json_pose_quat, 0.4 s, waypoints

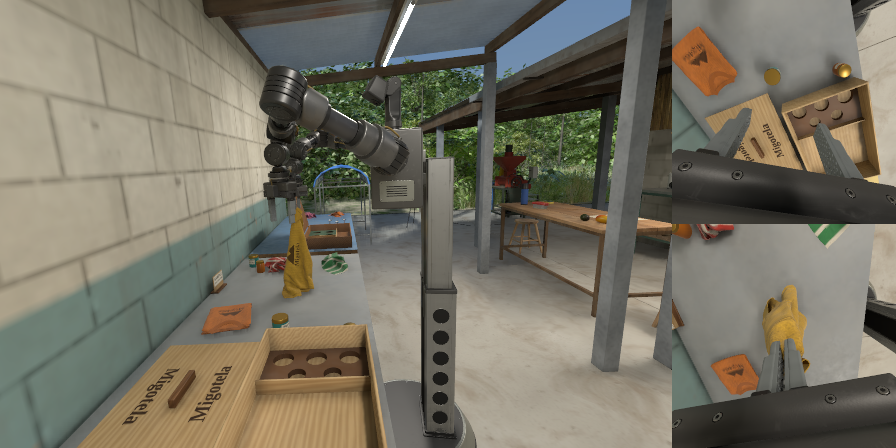R 506 -166 381, 0 -1 -100, -97 -24 0, 4. L 420 294 428, 1 -1 -100, -90 44 -1, 75. Base. Camera 69 1284 602, 17 -97 -19, -99 -16 -5
{"right": {"position": [0.506, -0.166, 0.381], "rotation": [0.003, 0.787, -0.617, 0.002], "gripper": 0.004}, "left": {"position": [0.420, 0.294, 0.428], "rotation": [0.000, -0.527, 0.850, -0.006], "gripper": 0.075}, "base": [0.000, 0.000, 0.000]}

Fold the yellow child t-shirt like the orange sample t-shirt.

{"right": {"position": [0.507, -0.166, 0.382], "rotation": [0.002, 0.787, -0.617, 0.002], "gripper": 0.000}, "left": {"position": [0.421, 0.294, 0.428]}}
